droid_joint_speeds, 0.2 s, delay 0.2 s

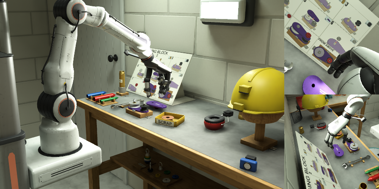R joints -6 8 110 -17 31 5, 656 72 93, -2 0 -100, 100 0 -2, 76, tips 22 18 177, 34 115 178, 9 116 178, -14 57 94, -30 55 85. Torso joints 457. Base. Camera -512 -1127 533, 64 72 -26, 74 -67 -1

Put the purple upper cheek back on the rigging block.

[0.00, 0.01, 0.00, 0.00, 0.00, 0.00, 0.44, 0.000, 0.000, 0.000, 0.000, 0.000, 0.000, 0.000, 0.000, 0.000, 0.000, 0.000, 0.000, 0.000, 0.000, 0.000, 0.000, 0.000, 0.000, 0.00]
